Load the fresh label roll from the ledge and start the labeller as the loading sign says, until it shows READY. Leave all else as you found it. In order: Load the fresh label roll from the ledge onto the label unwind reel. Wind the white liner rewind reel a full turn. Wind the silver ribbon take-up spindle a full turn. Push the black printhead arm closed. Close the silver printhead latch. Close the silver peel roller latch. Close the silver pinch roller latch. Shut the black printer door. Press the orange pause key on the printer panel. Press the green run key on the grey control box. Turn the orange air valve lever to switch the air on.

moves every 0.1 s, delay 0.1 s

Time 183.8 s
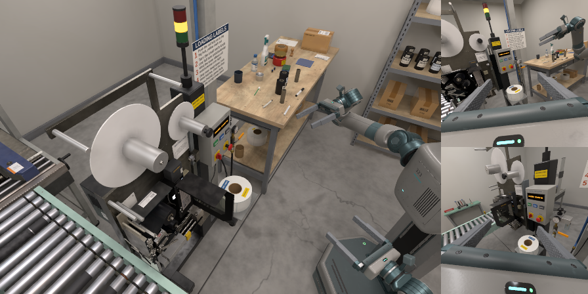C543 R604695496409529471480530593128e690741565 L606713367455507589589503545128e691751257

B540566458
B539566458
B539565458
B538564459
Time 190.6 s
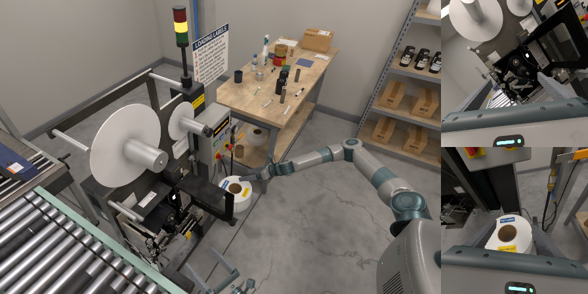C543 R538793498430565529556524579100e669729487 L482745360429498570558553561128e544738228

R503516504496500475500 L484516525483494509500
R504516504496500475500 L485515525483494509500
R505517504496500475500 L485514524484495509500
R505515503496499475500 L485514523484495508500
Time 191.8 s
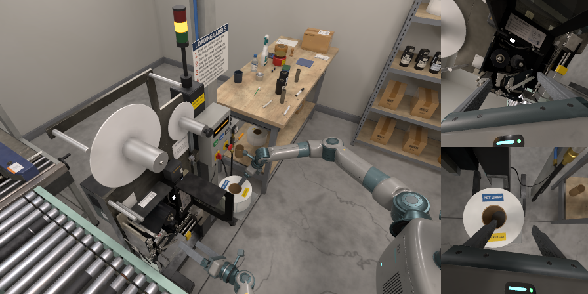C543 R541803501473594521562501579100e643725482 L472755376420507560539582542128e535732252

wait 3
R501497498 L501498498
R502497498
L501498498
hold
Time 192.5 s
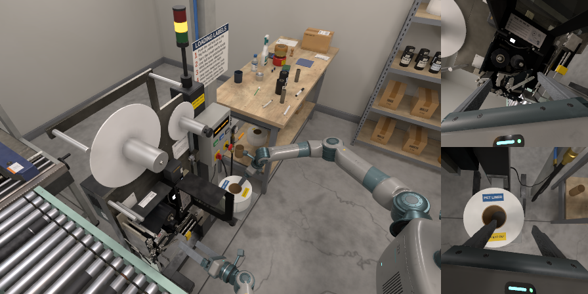C543 R541803501473594521562501579100e643725483 L472755376421507560539582542128e535732252

hold
R499502499
R498506500
R496515502
R494523504
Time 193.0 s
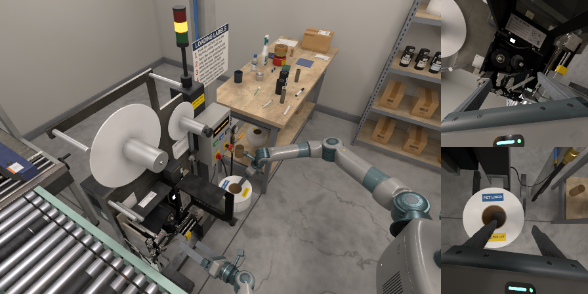C543 R540806501473594521562501579100e643726482 L472754375421507560539582542128e535732252

R492530505501500500500
R491534506
R490534505
R492532505
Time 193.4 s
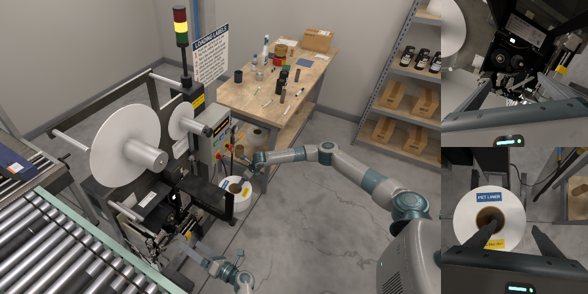C543 R537818503473594521562500579100e638731479 L472754375420507560539582542128e535732252

R493524503
R496516502
R498507500
R500502500
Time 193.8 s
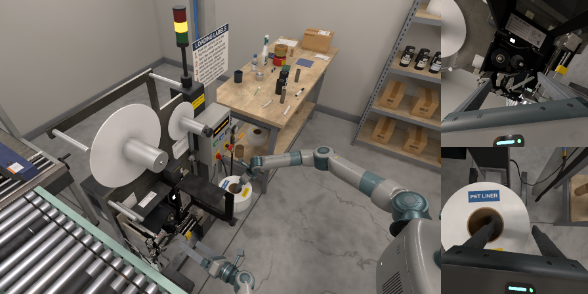C543 R535823504473594521562500579100e634735476 L472754376421507560539582542128e535732252

hold
R501499499500500500460
R501498499500500500460
R501498499500500500460
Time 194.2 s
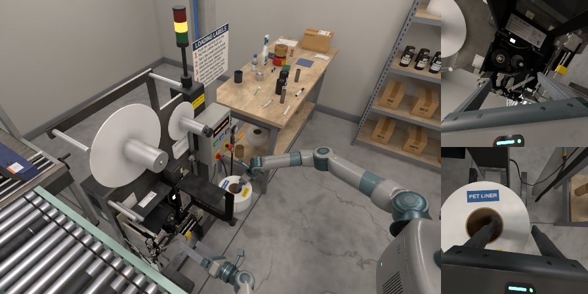C543 R535824504473594521562500579066e634735476 L472754375420507560539582542128e535732252

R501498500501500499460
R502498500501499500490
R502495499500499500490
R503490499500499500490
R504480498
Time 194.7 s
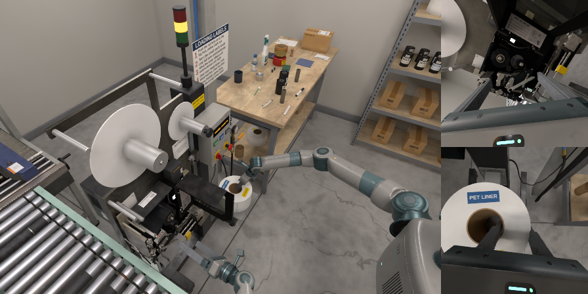C543 R535824504473594521562500578065e634735476 L472755375420507560539582542128e535732252

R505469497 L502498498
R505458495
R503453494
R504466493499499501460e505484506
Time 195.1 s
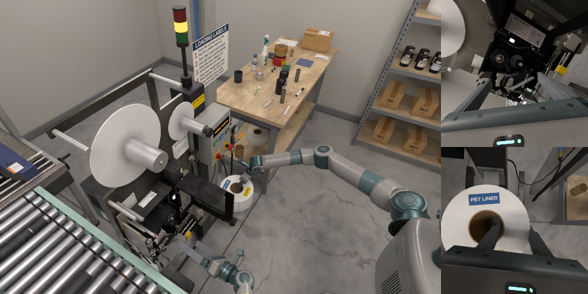C543 R536815504474594522562499578068e638730479 L472754376421507560539582542128e535732252

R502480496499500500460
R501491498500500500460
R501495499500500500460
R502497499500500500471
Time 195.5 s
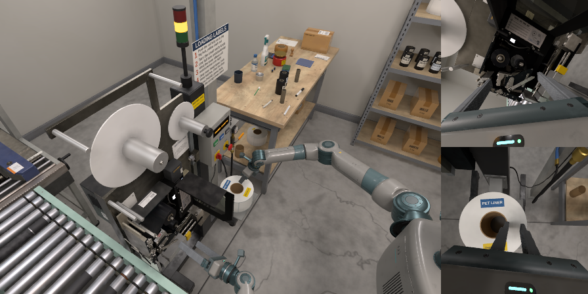C543 R537809503473594522562499579026e638727480 L472755375420507560539582542128e535732252

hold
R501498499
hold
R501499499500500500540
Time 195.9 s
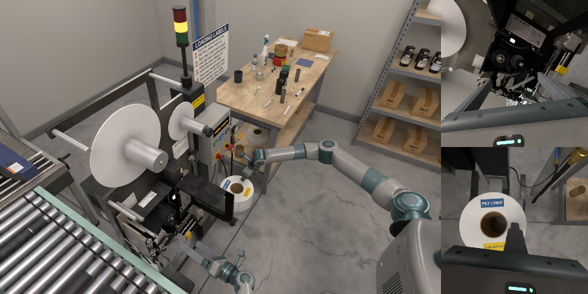C543 R537809503473594521562500579000e638727480 L472754375421507560539582542128e535732252

R501498499500500500540
R503498498500500500540
R504498497500500500540
R506498497500500500540
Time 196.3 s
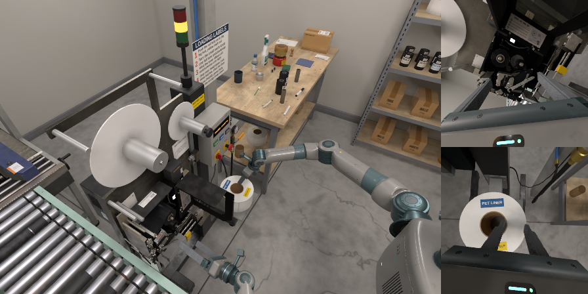C543 R537809503473594521562500579070e639727481 L472755375421507560539582542128e535732252

R507499497500500500519
R507499497
R507499496
R507499497
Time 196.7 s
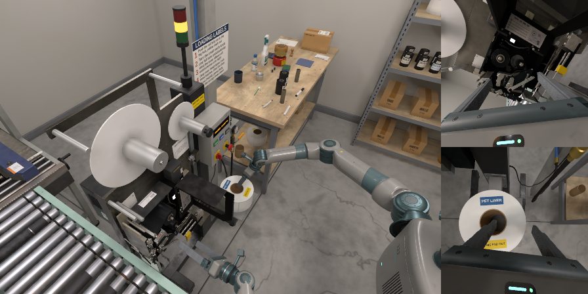C543 R539809502473594521562500579099e641727481 L472754375421507560539582542128e535732252

R507501497
R505505499
R500515501
R495524504
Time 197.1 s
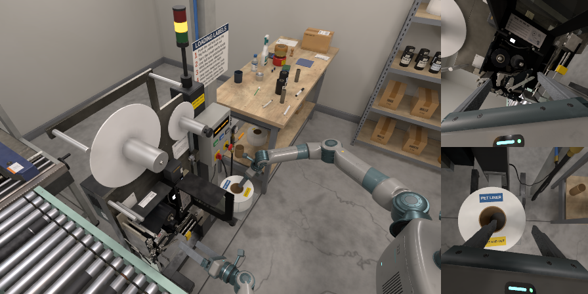C543 R541810502473594521562500579099e642728482 L472754375421507560539582542128e535732252

R491531506
R491531506
R493525505
R496517503
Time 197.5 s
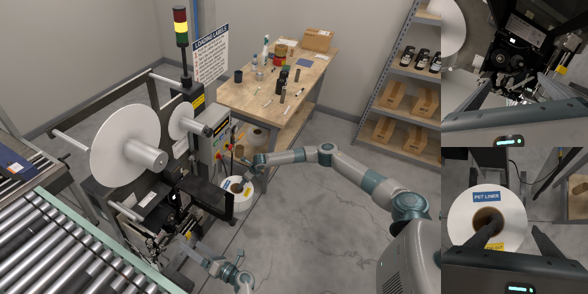C543 R538820504474594521562500579099e637733478 L472755375420507560539582542128e535732252

hold
R500503500
hold
R500499499500500501460
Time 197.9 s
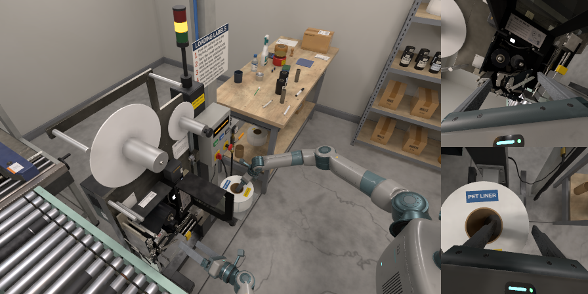C543 R538824505474594521562500579099e636735477 L472754375421507560539582542128e535732252

R500498499500500501460
R500498499500500500460
R502498500500500500460
R502498500500500500490
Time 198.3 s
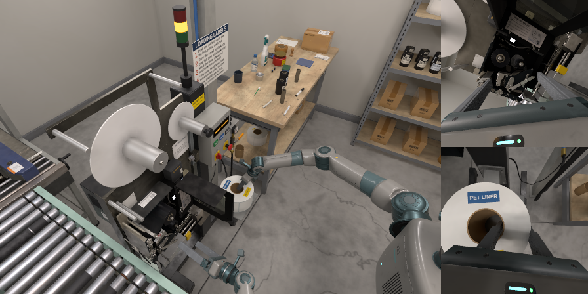C543 R537824505473594521562500578065e636735477 L472755375420507560539582542128e535732252

R502498500500499500490
R502498500500499500490
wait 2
R502494499
R503490499
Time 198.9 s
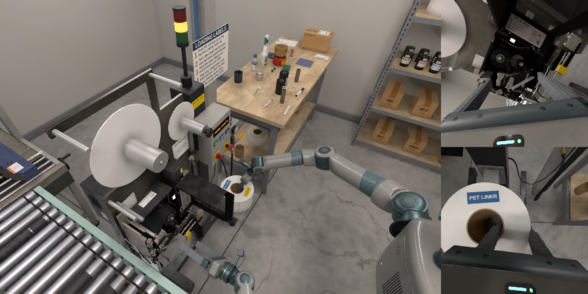C543 R537824505473594521562500579065e636735477 L472755375421507560539582542128e535732252

R504480498
R505469497
R505458496
R503453494
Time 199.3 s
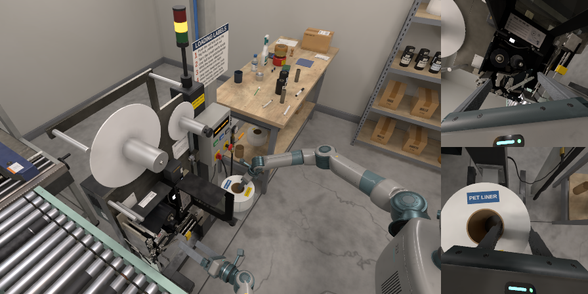C543 R539821505476594523561496579065e638732479 L472755376421507560539582542128e535732252

R502451492
R501460494e509484507
R500471495
hold
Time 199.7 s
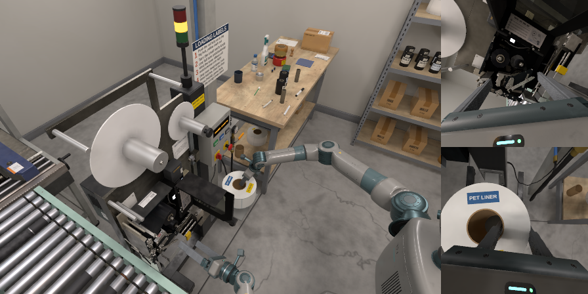C543 R540810504476594524561496579065e640727481 L472754376421507560539582542128e535732251

hold
R500490496
hold
R501490496495500505500
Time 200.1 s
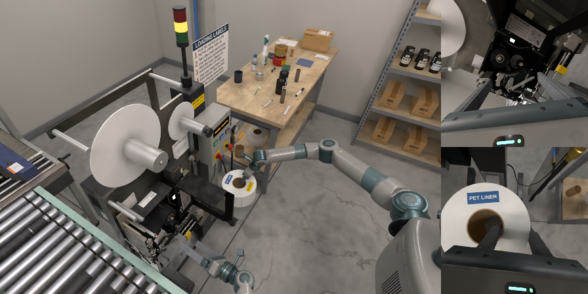C543 R540809504476594524561496579065e640727481 L472755376421507560539582542128e535732251

R501490496
R501490496494500505500
hold
hold
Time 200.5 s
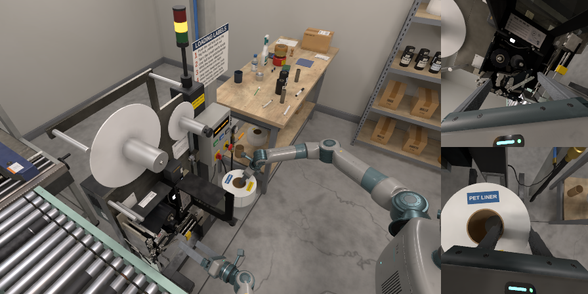C543 R540809504474594522561498579065e641727481 L472755376421507560539582542128e535732251

R501491496496501504500
hold
R501491496496500504500
hold
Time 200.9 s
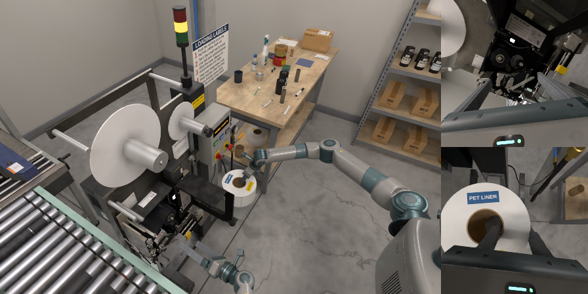C543 R540809504474594521562499579065e641727481 L472755376421507560539582542128e535732251

R502490496496500504500
hold
R501490496496500504500
hold
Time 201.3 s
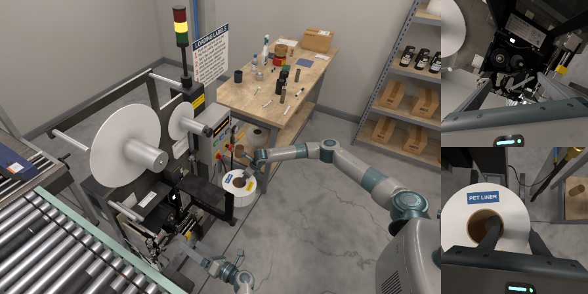C543 R540809504474594521562500579065e642727482 L472755376421507560539582542128e535732251

hold
R501491496
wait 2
R501490494
hold
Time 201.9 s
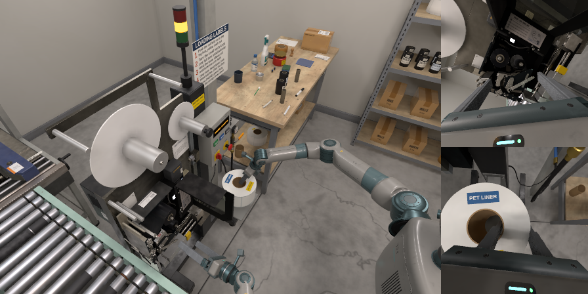C543 R540809504473594521562500579065e642727482 L472755376421507560539582542128e535732251

hold
hold
hold
R504486493497500506500
R507482490499500509500
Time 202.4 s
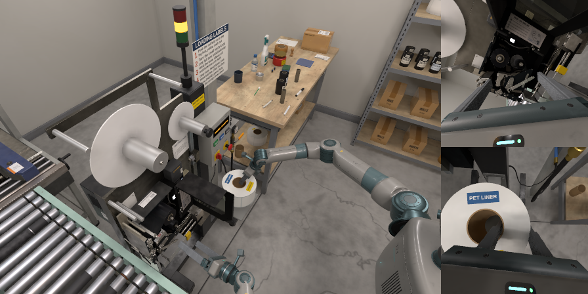C543 R540809504473594521562500579065e642727482 L472755376421507560539582542128e535732251

R512473485502500514500
R517466479505500518500
R521460475507500521500
R522456472507499523500
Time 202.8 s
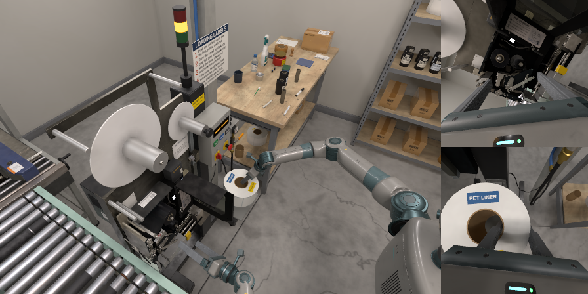C543 R544801499459586531562502578065e656725486 L472755376421507560539582542128e535732251

R521454471507499523500
R517449471507499522500
R513443471507500521500
R509437472507500521500
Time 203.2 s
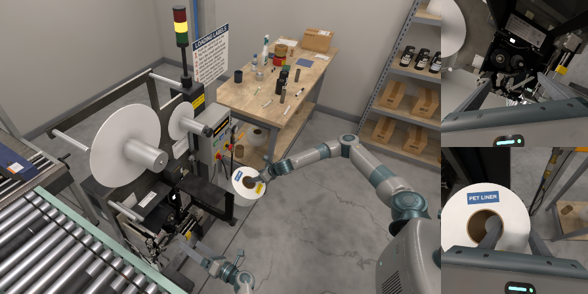C543 R550788491441571540561506579065e670724488 L472755376421507560539582542128e535732251

R504431473507500520500e512491501
R500426474507500520500e506491501
R497423474507500519500e499491500
R495421474506500519500e495492499
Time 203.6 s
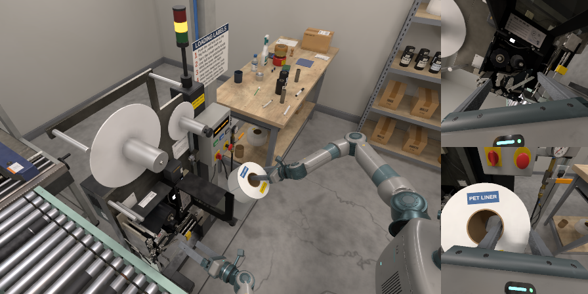C543 R551770484432557546560507580065e674721489 L472755376421507560539582542128e535733251

R494420474506500518500e490492499
R492421473505500518500e484493498
R489422473505500517500e478493497
R486421473504500517500
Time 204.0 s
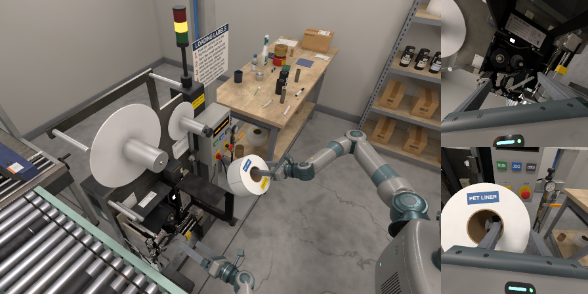C543 R549747476424542551559508581065e670718489 L472755376421507560539582542128e535732251

R485422472504500516500
R484424471504500515500
R483424471504500515500
R482424471503500515500
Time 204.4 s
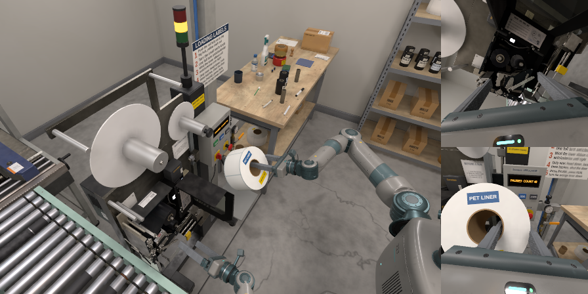C543 R543722466420528553557509581065e658715488 L472755376420507560539582542128e535732252

R482424471503500515500
R482425470503500515500
R481426469503500515500e455478486
R480428467503500515500e454476483
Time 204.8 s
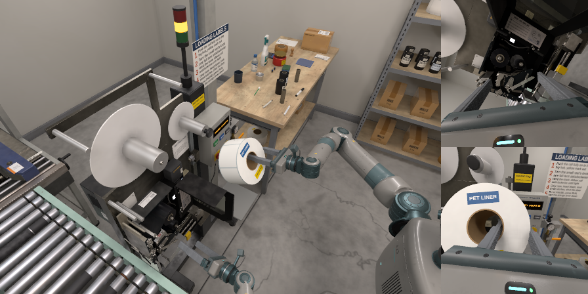C543 R537702459418518555557509582065e643709484 L472755376420507560539582542128e535732252

R478430466503500514500e454475481
R477433464502499514500e453479477
R474436461502499513500e452479474
R472439460502499513500e452482472
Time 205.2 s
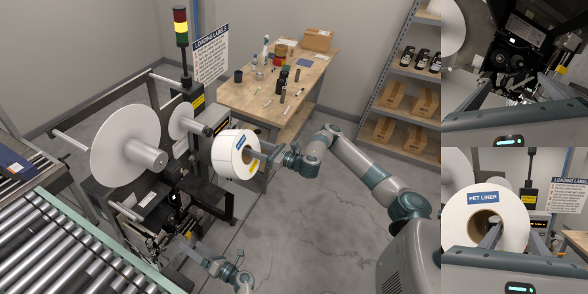C543 R529682448417507556556510582064e628699477 L472755376420507560539582542128e535732252

R470441458502499512500e451482468
R468444456501499512500
R467447454501499512500
R466450453501499512500
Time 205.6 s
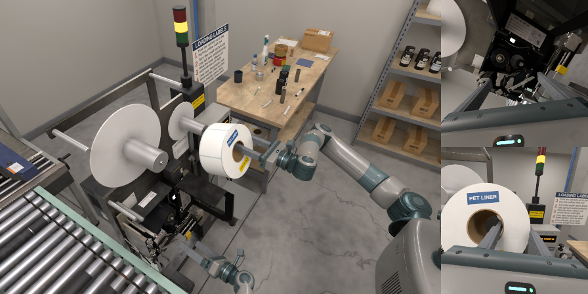C543 R518666435417499556555510583064e612691466 L472755376420507560539582542128e535732252

R465454453501499511500
R465458453501499510500
R464464454500499509500
R464470454500499509500
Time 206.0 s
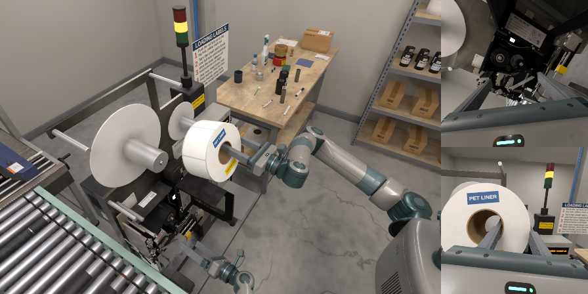C543 R504652418417492556555510583064e598684451 L472755375420507560539582542128e535732252

R464477455
R464482455
R465485457
R467488459
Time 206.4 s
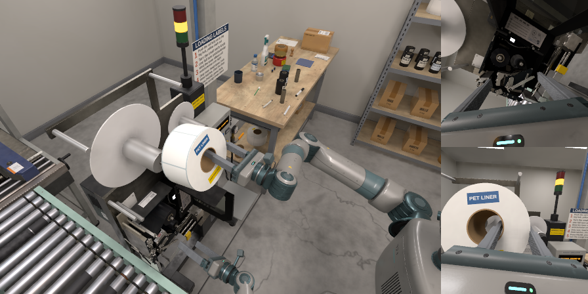C543 R490647404418490556555511583064e588680435 L472755375420507560539582542128e535732252

R475490468
R483491477
R493491489
hold
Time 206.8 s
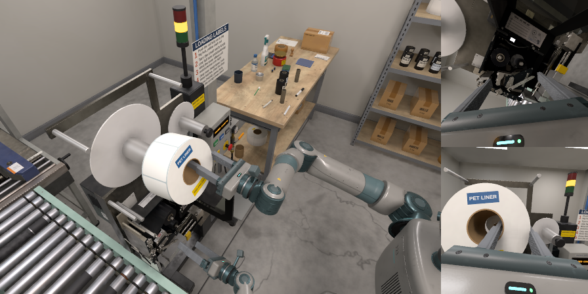C543 R482647394417490555554510583064e583679425 L471755375420507560539582542128e535732251

hold
hold
R503493501498500507500
R503493500
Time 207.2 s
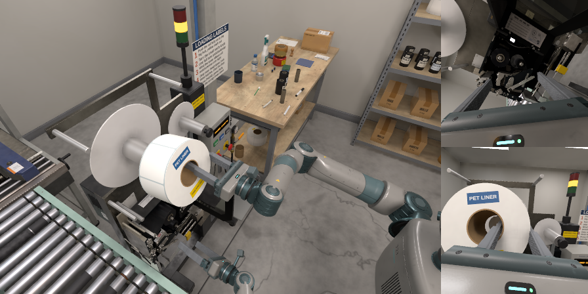C543 R482647394417490555554510584064e583679425 L472755375421507560539582542128e535732252

R503493500498500507500
R504492501498500507500
hold
hold
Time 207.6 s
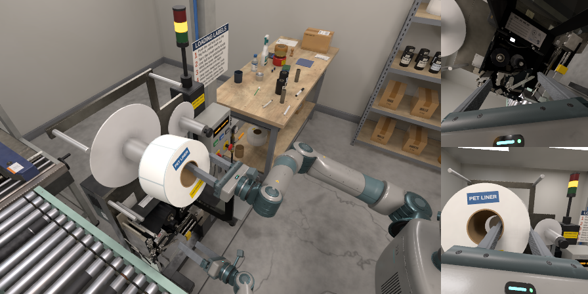C543 R482647394417488554554510584064e583680425 L472755375421507560539582542128e535732251

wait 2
R504492501
R505491502
R507491503
R507490504
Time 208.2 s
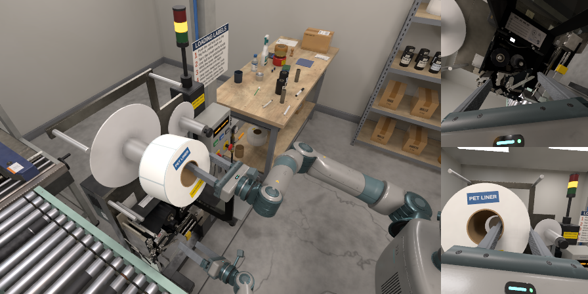C543 R482647394417488554553510584064e583680426 L472755375421507560539582542128e535732251

R506491503
hold
hold
hold
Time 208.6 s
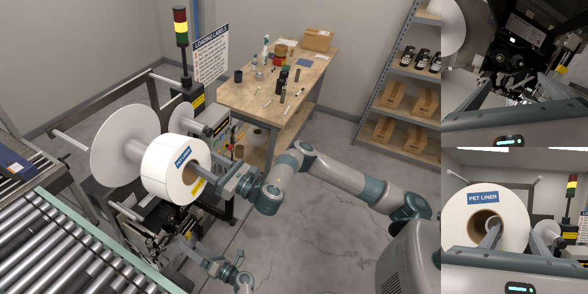C543 R483646395417488554553510584064e584680426 L472755375421507560539582542128e535732251

R501492502498501507500
R498492505
R495493508
R492495509
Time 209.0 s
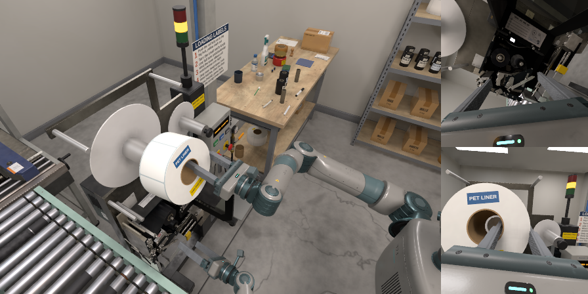C543 R481646396418487555554510583064e583680426 L472755375421507560539582542128e535732251

R494497508
R497498506497500507500
R499498503499500508500
R499498503500500510500
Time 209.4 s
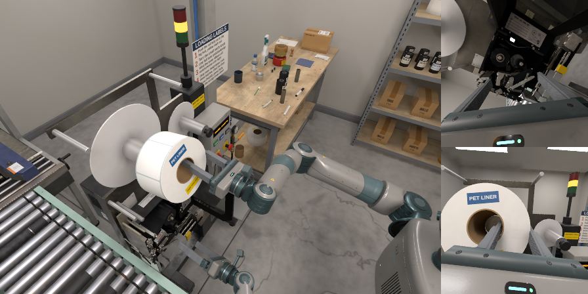C543 R478648398418485555554511584065e583682426 L472755375421507560539582542128e535732252

R497498505502500512500
R494498507503500514500
R491498510504501515500
R488498512504501515500
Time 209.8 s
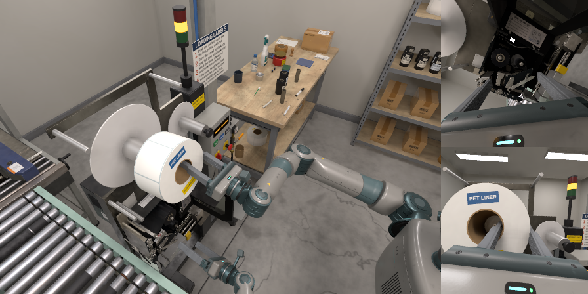C543 R475650400420473554553511584065e583686428 L472755375421507560539582542128e535732251

R485496513502501513500
R484494514501500510500
R487493512
R489492511498500507500
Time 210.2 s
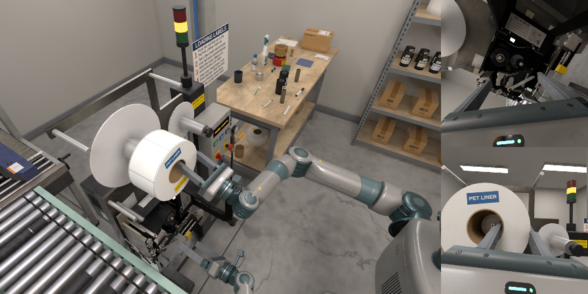C543 R470651403421467551551510585065e582689428 L472754375421507560539582542128e535732252

R493492509
hold
hold
R501491503498502507500
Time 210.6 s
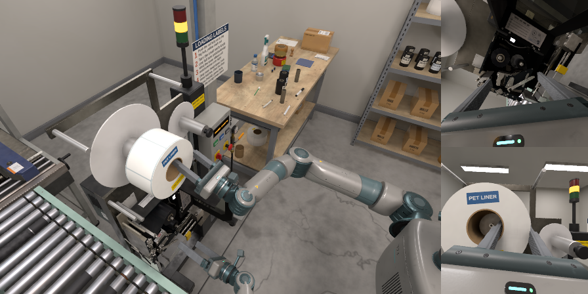C543 R468651405421467552551511585064e582689428 L472755375421507560539582542128e535732252

hold
hold
R502494502501502501527
hold
hold
